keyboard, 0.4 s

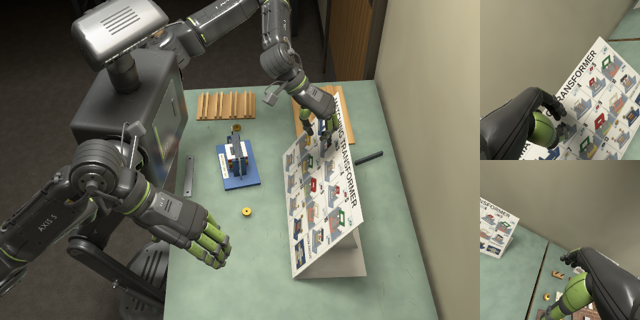R -130 735 440, 0 100 0, 98 0 -20, 96, tips 15 -12 123, 21 106 124, 4 106 125, -13 107 122, -28 104 102. L 134 957 877, 3 100 -1, -92 3 39, 18, tips 15 -30 124, 23 -63 125, 6 -63 125, -10 -40 66, -22 -39 60. Base. Camera 1234, -5 77 64, 100 6 0

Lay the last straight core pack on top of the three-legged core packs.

L> d38 r36 w28 k1 e15 l3 x1
